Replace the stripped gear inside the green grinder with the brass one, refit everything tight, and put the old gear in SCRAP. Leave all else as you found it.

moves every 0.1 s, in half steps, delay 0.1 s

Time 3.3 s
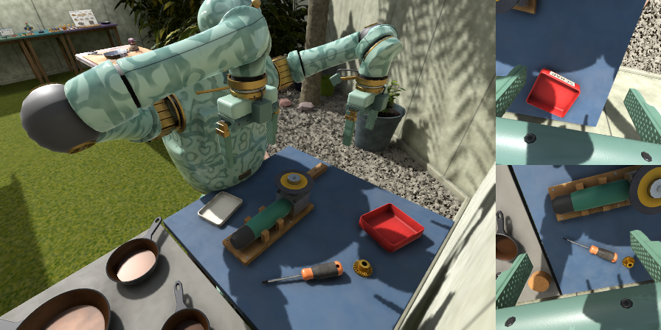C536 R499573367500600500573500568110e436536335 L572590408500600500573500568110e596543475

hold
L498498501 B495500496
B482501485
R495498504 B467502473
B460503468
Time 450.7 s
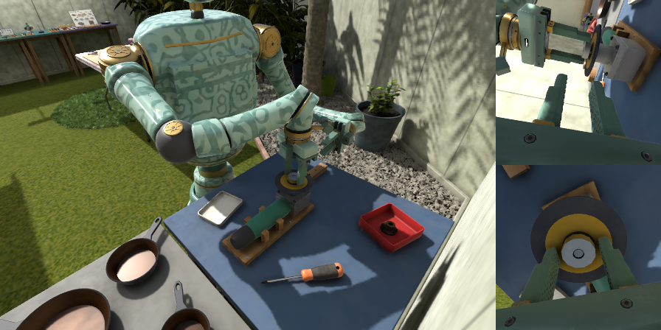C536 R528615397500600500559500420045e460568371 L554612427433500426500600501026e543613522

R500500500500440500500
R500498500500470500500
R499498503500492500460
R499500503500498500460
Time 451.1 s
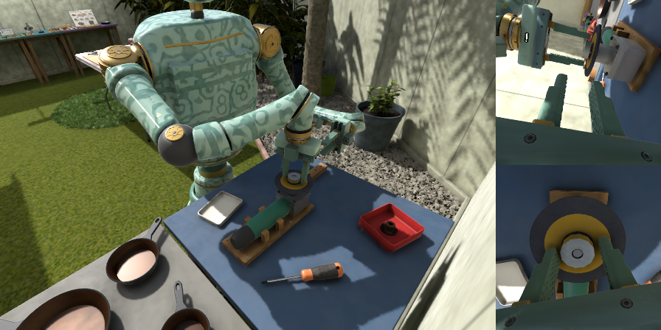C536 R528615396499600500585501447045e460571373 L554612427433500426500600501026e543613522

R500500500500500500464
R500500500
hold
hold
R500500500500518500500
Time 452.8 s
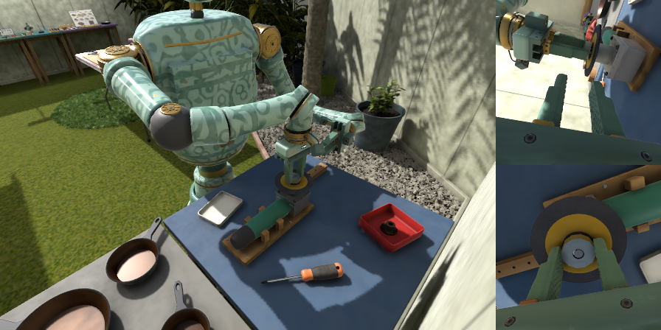C536 R528615396500600500415501448035e461558369 L554612427433500426500600501026e543613522

R499502503500608500500
R499502503500606500500
R499502503501606502500
R499502503501606502500
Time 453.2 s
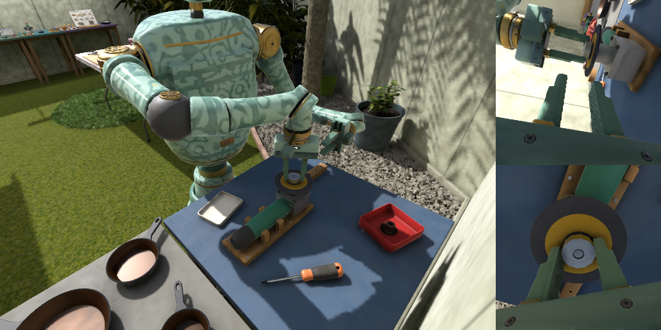C536 R528615396501600500407501537035e462550368 L554612427433500426500600501026e543613522

R499502503500608500500
R499502503500610500500
R499502503500608500500
R499502503500608500500
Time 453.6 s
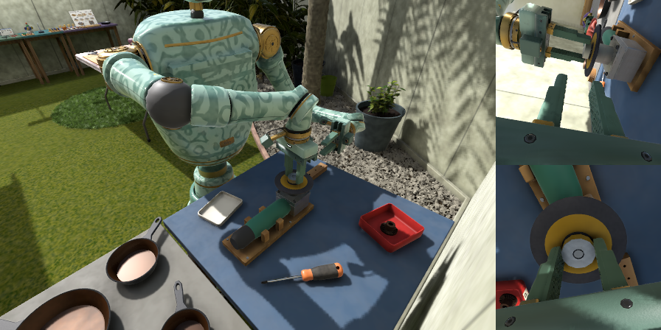C536 R528615396501600500455501590035e463545369 L554612427433500426500600501026e543613522

R499502503500606500500
R499502503500608500500
R498502501500608500500
R498502501500606500500e512462515
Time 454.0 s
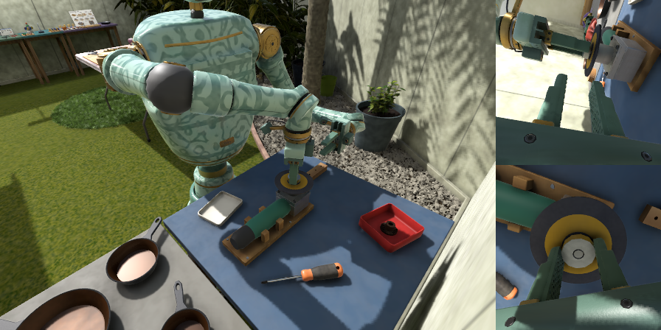C536 R528615396501600500536500593035e464539370 L554612427433500426500600501026e543613522

R498502501499606503500
R498502501499608503500
R498502501498608501500
R498502501498606501500
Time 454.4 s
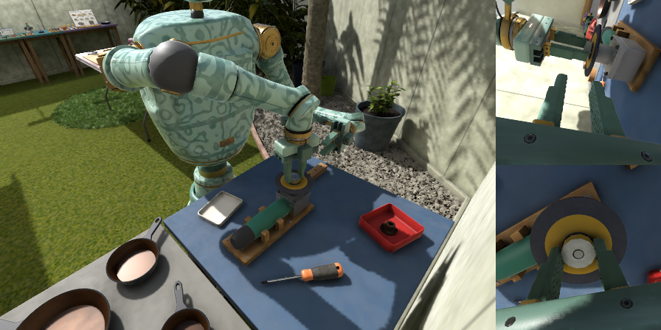C536 R528615397500600500593500538035e466531374 L554612427433500426500600501026e543613522

R496502501499604503500
R496502500499586503500
R496502500499560503500
R496502500499532503500
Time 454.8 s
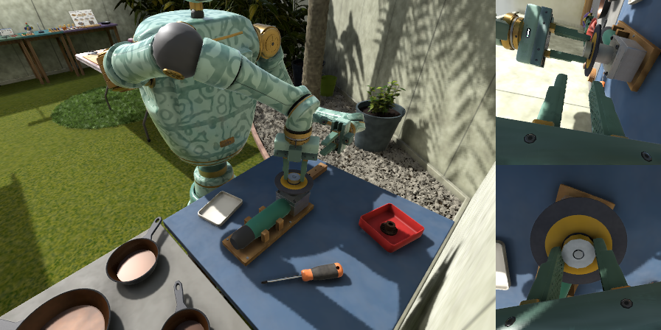C536 R528615397500600500595500469035e468524378 L554612427433500426500600501026e543613522

R496502500499508503511
hold
hold
R500498500500500500500
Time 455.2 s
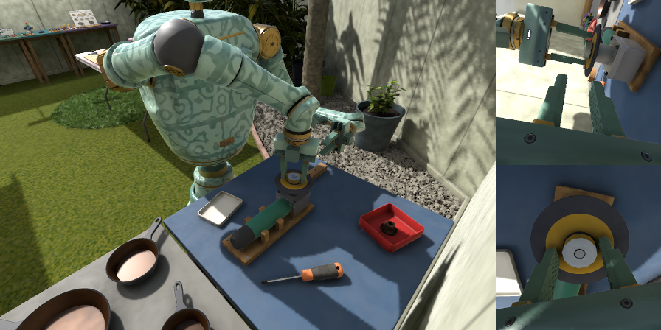C536 R528616396500600500592500461046e469523379 L554612427433500426500600501026e543613522

R501498502500498500500
R499500503500482500500
R498500501500460500500
R499498498500432500500
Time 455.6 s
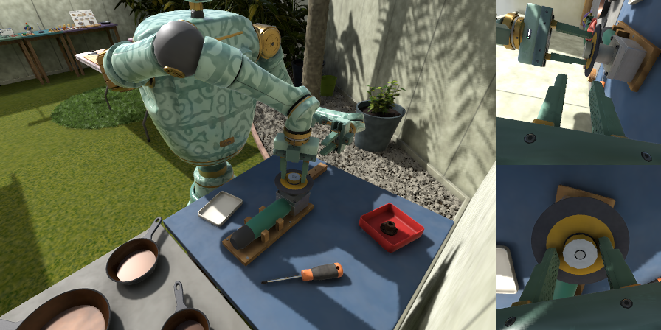C536 R528616397500600500595500470046e469524378 L554612427433500426500600501026e543613522

R500498500502408499500
R501500502502396499500
R500500500500394500500e493528486
R500500500500394500500
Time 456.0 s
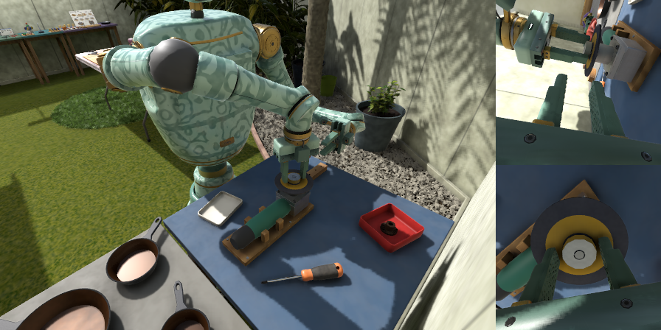C536 R528616397500600500592500539046e467530374 L554612427433501426500600501026e543613522

R500498500500394500500
R500500500502394499500
R499500503502394499500
R499500503500394500500
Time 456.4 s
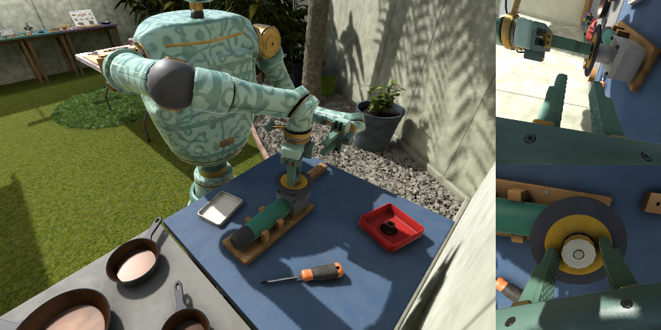C536 R528616396500600500534500594046e465537371 L554612427433501426500600501026e544613522

R500500500500392500500
R500500500500392500500
R500500500500394500500
R500498500500392500500
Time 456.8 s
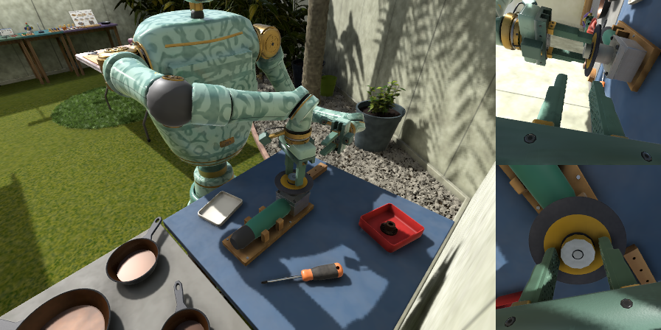C536 R528616397500600500454500589046e463544369 L554612427433501426500600501026e543613522

R500498500500392500500
R498500501500394500500
R498500501500394500500
R500500500500394500500
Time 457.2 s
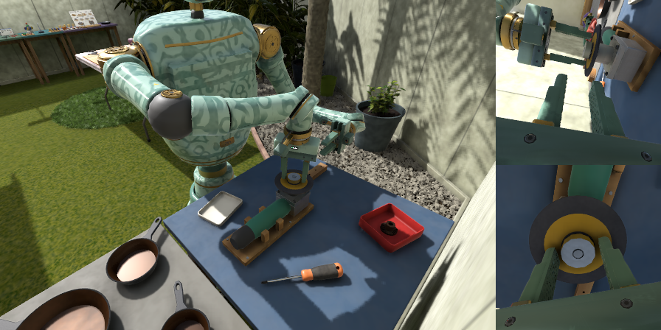C536 R528616396500600500404500527046e462551369 L554612427433500426500600501026e543613522

R500500500500392500500
R501500502502390499500
R501498502502392499500
R500498500499392498500
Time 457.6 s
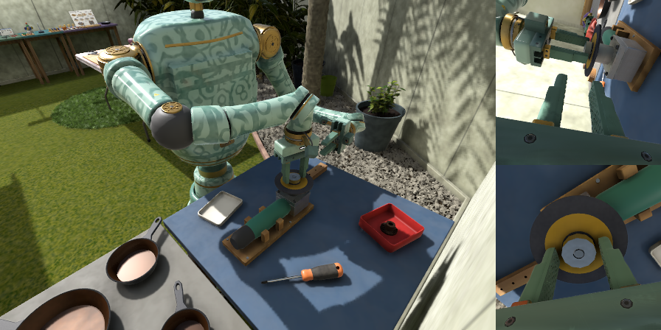C536 R528616397500600501415500447046e461557369 L554612427433500426500600501026e543613522

R498500501499392498500
R498500501500394500500
R500500500500392500500
R501500502500392500500
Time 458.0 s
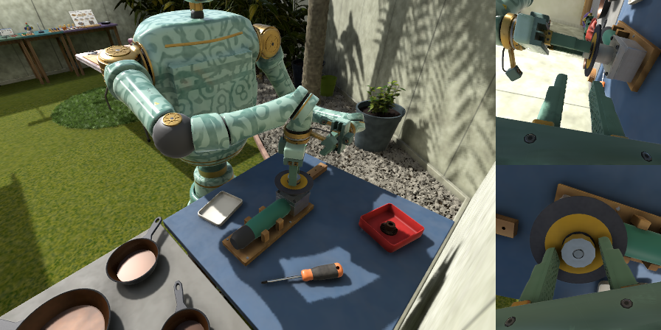C536 R528616397500600500481500402046e460563370 L554612427433500426500600501026e543613522

R500498500500392500500
R500498500500392500500
R498500501500396500500
R498500501500418500500
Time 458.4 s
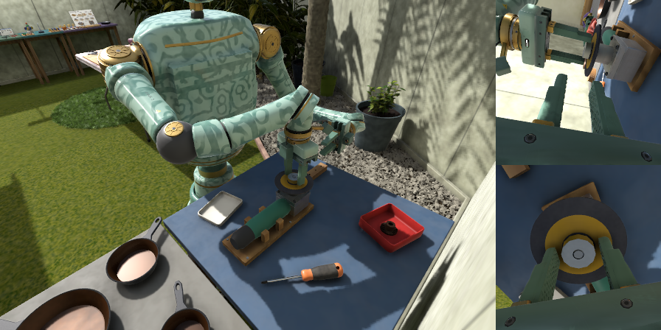C536 R528616397500600500567500426046e460570372 L554612427433500426500600501026e543613522

R500500500500440500500
R500500500500468500500
R501498502500490500460
R498498501500500500460
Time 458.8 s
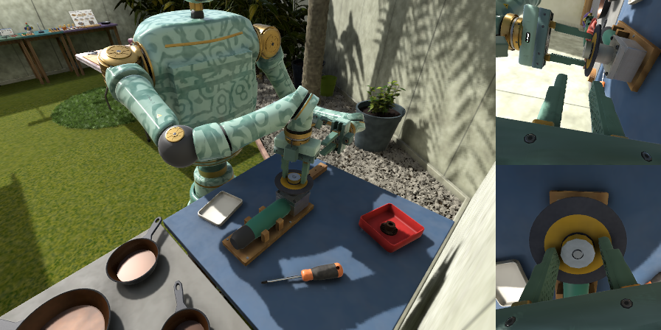C536 R528616396500600500585500447044e460571373 L554612427433500426500600501026e543613522

R500498500500502500465
hold
hold
hold
R500498500500518500500
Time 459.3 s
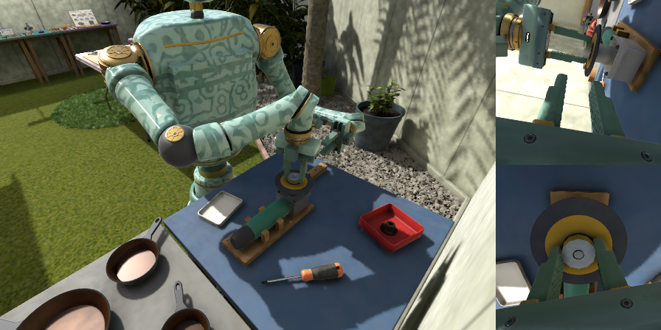C536 R528616397499600500585501447035e460571373 L554612427433500426500600501026e543613522

R500498500500540500500
R500498500500568500500
R500500500500592500500
R498500501500604500500
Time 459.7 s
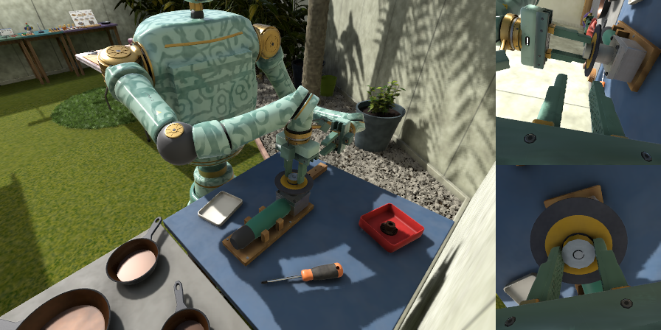C536 R528616397500600500558501419035e460569372 L554612427433500426500600501026e543613522

R498500501498606501500
R498500501498608501500
R498500501500608500500
R498500501500608500500
